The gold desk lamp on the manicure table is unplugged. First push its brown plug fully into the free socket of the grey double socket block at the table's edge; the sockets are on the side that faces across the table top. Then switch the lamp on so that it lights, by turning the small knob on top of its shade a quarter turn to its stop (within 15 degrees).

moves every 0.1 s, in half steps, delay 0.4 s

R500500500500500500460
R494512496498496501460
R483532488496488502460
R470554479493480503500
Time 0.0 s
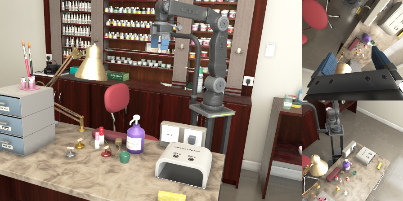C515 R517526584500600500543500410094

R458574471490472507460
R452586467488466508468
R449592466488464508500
R448592465488464508500
R448594465486464509500
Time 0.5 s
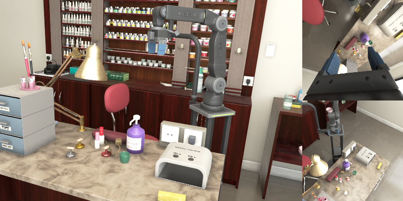C515 R513534580498600496552497415072

R448594465486464509500
R448594465486464509500
R448594465486464509500
R450592464487464510500
R450592464487464510500
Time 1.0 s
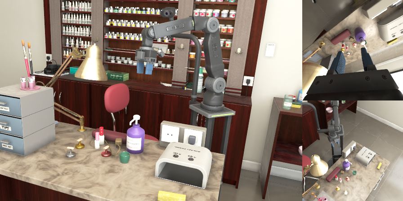C515 R499559571495598483577493437044

R447592463486464509500
R448594465488464508500
R450594464488464508500
R455594466488466508500
R463594469488468508500
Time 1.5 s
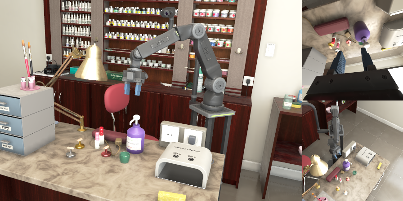C515 R486584562495595470594494467044

R477584473490474507500
R489568481493482503500
R498542490496490502500
R500516496
hold
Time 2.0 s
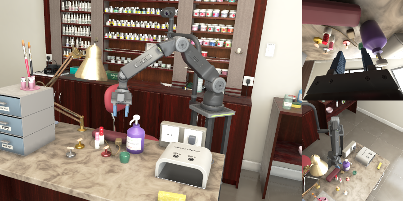C515 R474609553500592460600498498044

hold
R500500500498500501500
R500508496491500500500
R500518491484500499500
R502526486475500498500
R501532482469500499500
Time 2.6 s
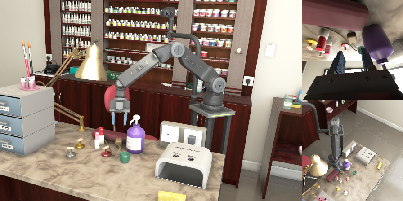C515 R474617551502591458600500504044

R501534479464498499500
R501536479464498499500
R501538484469500499500
R500538487476500500500
R499534489487500500500
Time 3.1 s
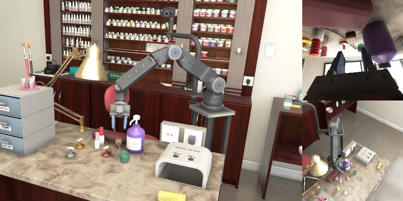C515 R474622548503582443600500504044

R499530494
R501518497
R502508499
hold
hold
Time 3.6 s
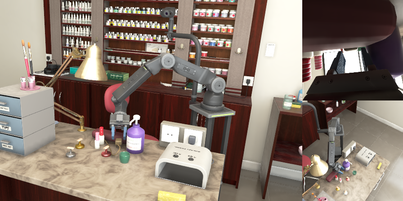C515 R474632543504566425600500505044

R500500500500500500460
R500500500500500500460
R500500500500500500460
hold
R500500500500500500464
hold
R500496500
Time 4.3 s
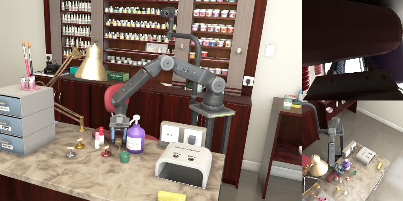C515 R474634543504566425600500505044

R500480500506502499500
R499460503513502499500
R500442504521504497500
R502436510526504494500
R505448515532506494500
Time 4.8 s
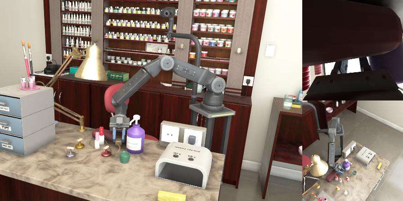C515 R474634543504566425600500505031

R504464518535506495500
R505474520535506495500
R506476522535506495500
R507476523535508495500
R506476522535508495500
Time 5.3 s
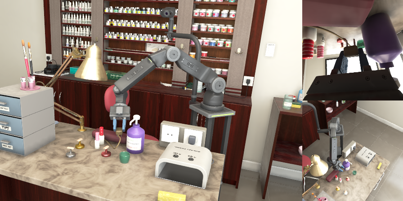C515 R475621545503579439600496501031

R506476522537508494500
R506474522537506494500
R508474523536506497500
R514474520536506497500
R520474519535508495500
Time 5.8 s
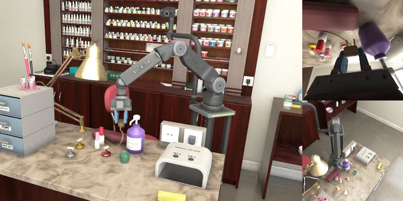C515 R476614551505594467599492493031

R525474517535508495500
R527474516537508494500
R528474513537506494500
R528474513535506495500
R528474513531506495500
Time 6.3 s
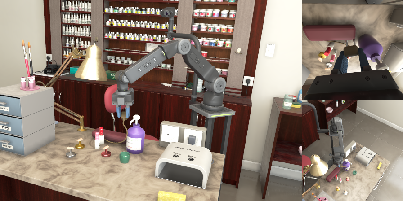C515 R479607557508600499598492484031

R523478511526506494500
R515486508521504497500
R509494505
hold
hold
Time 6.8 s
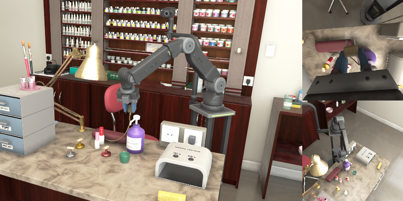C515 R487600560513595529597494475031

hold
R519498493508502498500
R542496485514502498500
R564494477522504496500
R580496472526506494500
R588502461526506494500
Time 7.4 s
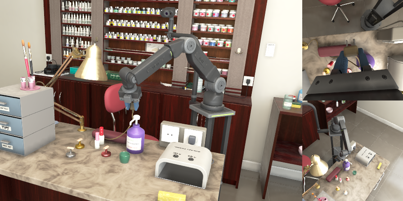C515 R489598562515591538596495473031

R588510452522504496500
R581522442518502496500
R574532437512502497500
R565544437507502497500
R559556442505502497500
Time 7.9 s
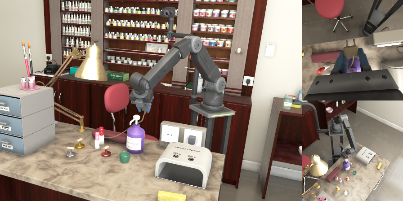C515 R506597555520582554595498468031

R547568454504502498500
R533576467
R519568478
R512552488
R506528493500500500500
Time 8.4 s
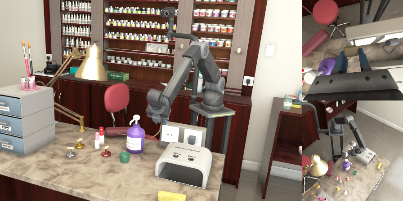C515 R525607539522575563594500467031

hold
hold
hold
R501502502
R502506504
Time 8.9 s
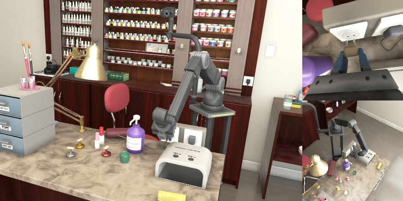C515 R530622534522574563594500466031

R503508505
R503508507
R503510507
R503510505
R503510505
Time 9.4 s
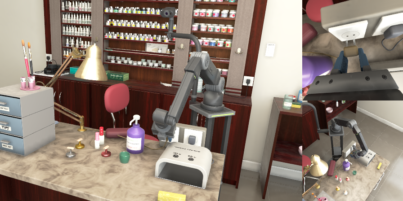C515 R531623534522574563594500466031

R504508505
R504508505
R503506507
R504504509
R504500509
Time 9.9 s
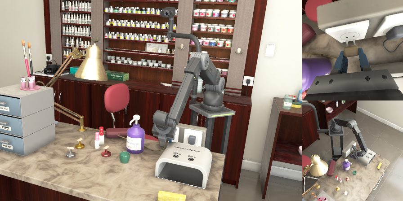C515 R531626536522574563594500466031

R505500511
R503500512
R503500512501500497500
R505500511
R507500515
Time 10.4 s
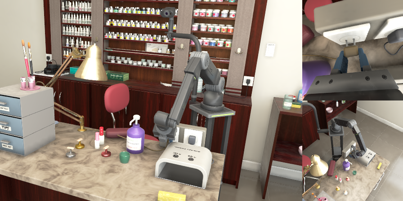C515 R532627538522574563594500466031

R508502516504500498500
R506502517
R506502517504500498500
R507502519
R508504523505500497500
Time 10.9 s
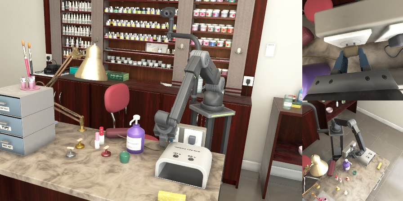C515 R533627541522574563594500466031

R510504526507500497500
R510504526
hold
R507504515
R505502511501500497500
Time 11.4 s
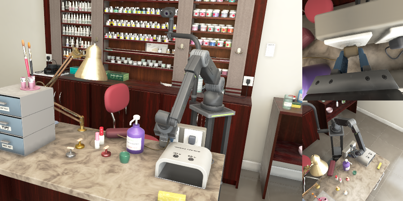C515 R533627542522574563594501467031

R503500505
R501500502499500498500
R498498496
R500498496498500501500
R499498494
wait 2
R500500500500500500500
hold
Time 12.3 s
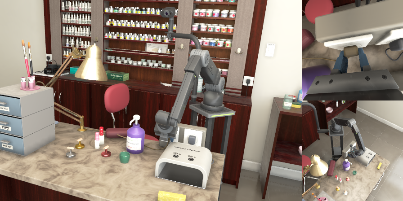C515 R534627543522574564594500467031

hold
hold
R500500500500500500515
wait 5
R499498498
R499480494497500499500
R497456488
R492430488498500501500
R487412491496500502500
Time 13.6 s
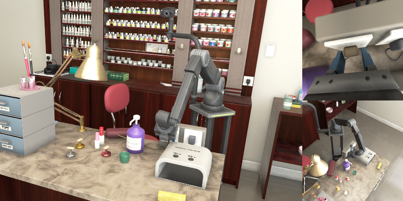C515 R534627543522574564594500467046

R474406506487502506500
R457412522479504512500
R446420536472504515500
R441428543468504517500
R438430547468504517500
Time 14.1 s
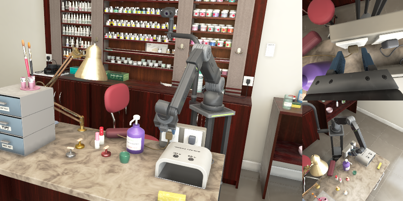C515 R532613540522575562594500467046

R438430547468504517500
R438428547466504518500
R438428547466504518500
R437428545466504518500
R437428545466504518500
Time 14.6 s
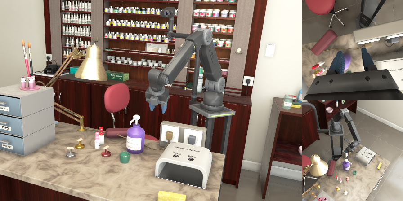C515 R518592549513591540593503463046

R437428545466504518500
R437426545468504517500
R437426545469504519500
R438426547467504520500
R436426547466504518500
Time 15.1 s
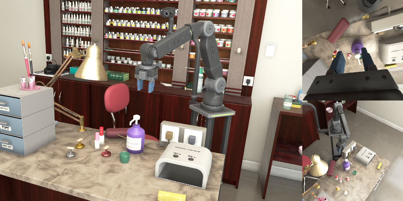C515 R501573561498600509590505458046

R435424546466504518500
R437424545466504518500
R438424547466504518500
R438424547466504518500
R438424547466504518500
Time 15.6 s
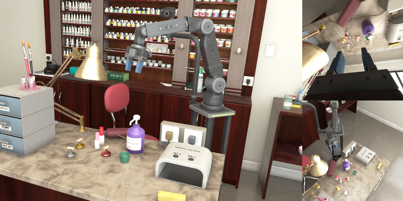C515 R485553574482596479588506453046

R438422547466504518500
R436422547466504518500
R436422547466504518500
R438424547466504518500
R437432536467504515500
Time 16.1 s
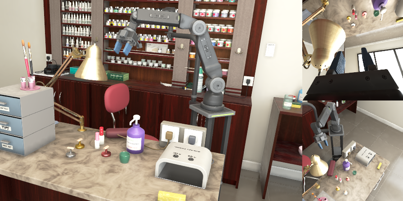C515 R468532586466581452585505448046

R437446521467504515500
R447476496475504512500
R462502476484504508500
R479510474
hold
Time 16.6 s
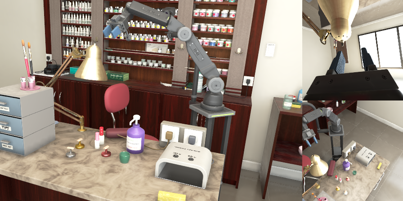C515 R453513597454559434583502444046

R497502499
hold
hold
R489516492498500501476
R478532486
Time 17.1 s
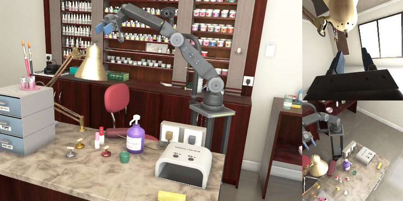C515 R443510595448545427581499442046

R471542480
R472536478
R477530480
R485520483500502500500
R493508490
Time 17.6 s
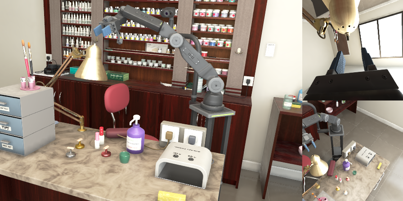C515 R440513594448544427581499442041

R498502496
hold
hold
R500500500500500500494
hold
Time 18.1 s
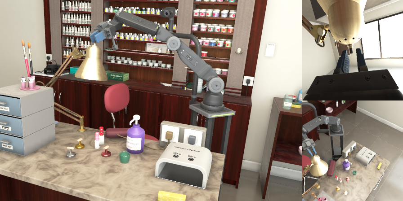C515 R435520589448544427581499441022

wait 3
R500500500500500500494
hold
R500500500500500500497
hold
R500500500500500500497
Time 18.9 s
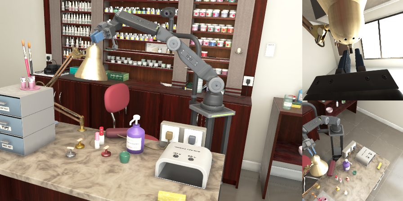C515 R435520589448544427581499441012

hold
hold
R500500500499504498500
R498500501499510498500
R498500501498520496500
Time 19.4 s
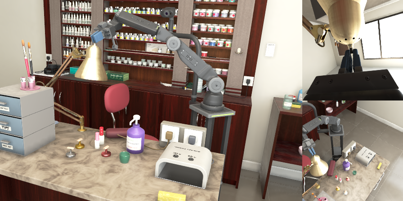C515 R435520589448544427581499441007

R496500502497530495500
R499500503497536495500
R499500503497538495500
R499500503497538495500
R499500503497538495500
R500500504496538495500
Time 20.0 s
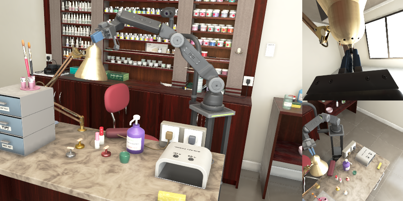C515 R435520589439544434572496431006

R498500505496538495500
R498500505497538495500
R500500504497538495500
R500500504497538495500
R499498503496538495500
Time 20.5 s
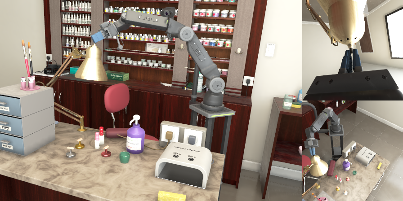C515 R434520590422546458543491410006

R499498503496538497500
R501498502496538497500
R502498504496538495500
R502500504496538495500
R502500504496538495500
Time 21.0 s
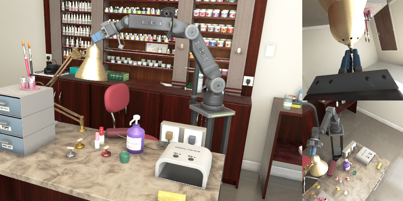C515 R434520592415550483513488402006

R502500504497538495500
R502500504497538495500
R502500504496538495500
R502500504496536495500
R501502502496536495500
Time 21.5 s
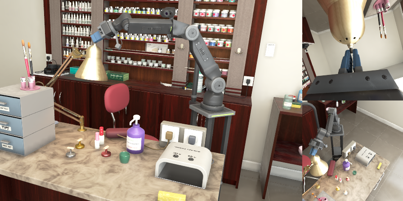C515 R434520593416553511478485404006

R501502502498532496500
R501502502498522496500
R499502503499514498500
hold
hold
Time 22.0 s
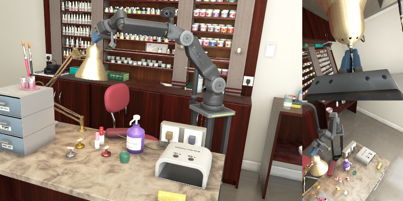C515 R435520594429558539443485419006

hold
R500502500500500500540
R500500500500500500540
R500500500500500500540
R500500500500500500540
R502498499500500500540
R503496496500500500540
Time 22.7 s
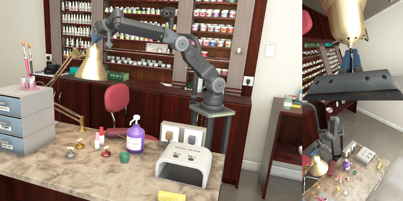C515 R435520594435559547434485427007

R515486489500500500540
R528474480500498500540
R547458467500498500540
R557450460500500500537
R553452462
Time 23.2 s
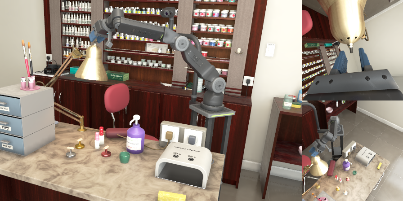C515 R435520594435559547434485427039

R539464471
R521482484
hold
R500500500
hold
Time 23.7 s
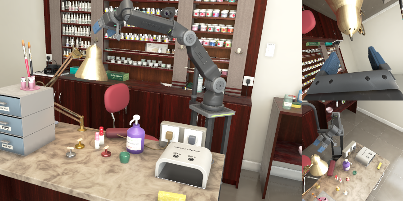C515 R447510586434559547434485426084

hold
hold
hold
hold
hold
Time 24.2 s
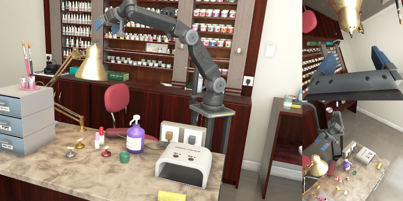C515 R449507583434559547434485426094

hold
hold
hold
hold
hold
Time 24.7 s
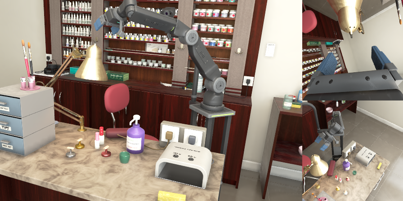C515 R449507583434559547434485426094

done
